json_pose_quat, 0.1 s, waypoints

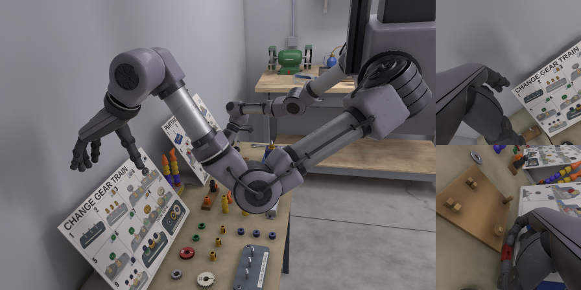R 604 -373 0, 31 -2 -95, 20 98 5, 12, tips 15 27 108, 22 64 109, 5 44 65, -12 41 58, -27 39 53. L 593 425 436, 0 0 -100, -100 0 0, 96, tips 15 12 123, 26 -105 124, 5 -106 125, -16 -106 122, -40 -102 103. Base. Camera 193 927 759, 28 -85 -45, -96 -28 -8
{"right": {"position": [0.604, -0.373, 0.000], "rotation": [0.157, 0.102, 0.982, 0.008], "gripper": 0.012, "thumb": [0.015, 0.027, 0.108], "index": [0.022, 0.064, 0.109], "middle": [0.005, 0.044, 0.065], "ring": [-0.012, 0.041, 0.058], "little": [-0.027, 0.039, 0.053]}, "left": {"position": [0.593, 0.425, 0.436], "rotation": [0.000, -0.707, 0.707, 0.000], "gripper": 0.096, "thumb": [0.015, 0.012, 0.123], "index": [0.026, -0.105, 0.124], "middle": [0.005, -0.106, 0.125], "ring": [-0.016, -0.106, 0.122], "little": [-0.040, -0.102, 0.103]}, "base": [0.000, 0.000, 0.000]}

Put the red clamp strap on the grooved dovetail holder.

{"right": {"position": [0.603, -0.372, 0.023], "gripper": 0.000, "thumb": [0.016, 0.030, 0.107], "index": [0.022, 0.058, 0.108], "middle": [0.005, 0.045, 0.065], "ring": [-0.011, 0.041, 0.058]}, "left": {"position": [0.593, 0.425, 0.437]}}
